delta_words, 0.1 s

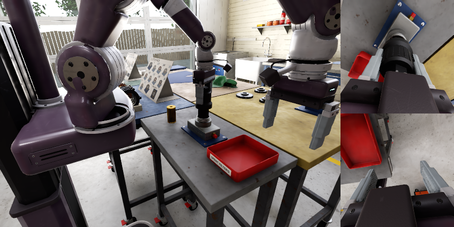R 260 204 340, 0 100 0, 45 0 -89, 94. L 129 239 685, 1 100 0, 63 -1 77, 58. Base. Camera 407, -2 40 92, 100 5 0

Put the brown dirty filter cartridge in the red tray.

R left 15 away 41 tipaway 0 L left 9 up 32 away 21 tipaway 0 close 10 B500500500
